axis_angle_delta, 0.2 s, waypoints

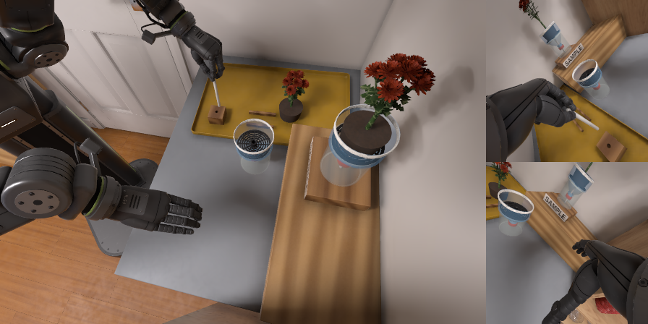R 504 237 226, -3 1 -100, 66 75 -1, 81, tips 13 -28 92, 18 106 93, 3 107 94, -10 107 91, -25 103 73. L 253 509 211, 14 2 -99, -91 -40 -14, 0, tips 13 -33 104, 20 -44 105, 6 -46 105, -8 -35 50, -18 -34 46. Base. Camera 712 303 680, -39 22 -89, 60 80 -6

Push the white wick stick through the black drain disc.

right position: 0.0 0.0 0.0; thumb: 0.0 0.0 0.0; index: 0.0 0.0 0.0; middle: 0.0 0.0 0.0; ring: 0.0 0.0 0.0; little: 0.0 0.0 0.0
left position: 4.8 0.2 3.7; rotation: 0.06 -0.07 1.00 4.5; thumb: 0.0 -0.5 -0.2; index: -0.1 0.2 -0.1; middle: 0.0 0.4 -0.2; ring: 0.0 0.0 0.0; little: 0.0 0.0 0.0
base: 0.0 0.0 0.0
